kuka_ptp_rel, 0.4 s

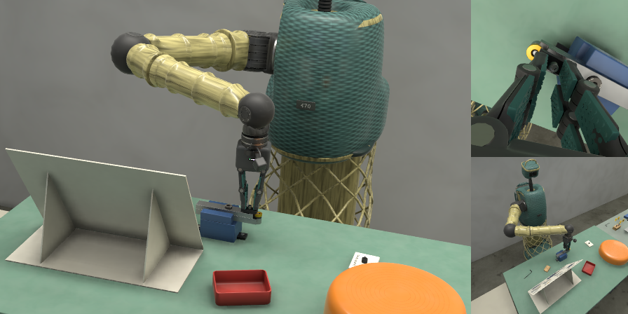R joints 100 27 82 95 99 86 55, 759 4 105, 0 -1 -100, 23 -97 1, 17. Torso joints 620. Camera 2304 463 902, -87 -28 -39, -33 94 4

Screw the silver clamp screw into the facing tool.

PTP_REL {A1 -1.40, A2 0.66, A3 1.85, A4 -0.79, A5 -0.99, A6 1.50, A7 -43.96}
